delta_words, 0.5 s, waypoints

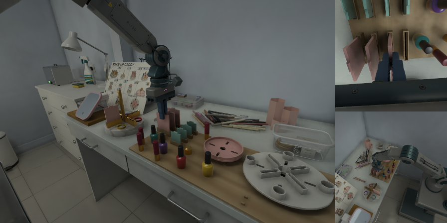R -34 255 591, 1 100 0, -65 0 -76, 4. Base. Camera 349, -2 37 93, 100 7 0

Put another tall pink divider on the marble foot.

R left 33 up 72 away 15 cw 1 close 4 B500500500
